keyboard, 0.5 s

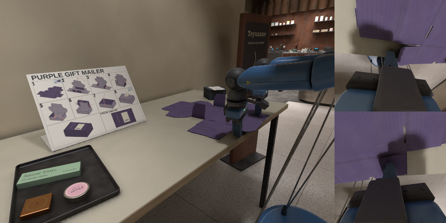R 444 313 913, 0 100 0, 63 0 78, 0. L 264 318 690, 16 97 19, 61 -25 75, 0. Base. Camera 335, -1 31 95, 100 3 0

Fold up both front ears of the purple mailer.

L> d15 r19 w18 i5 l4
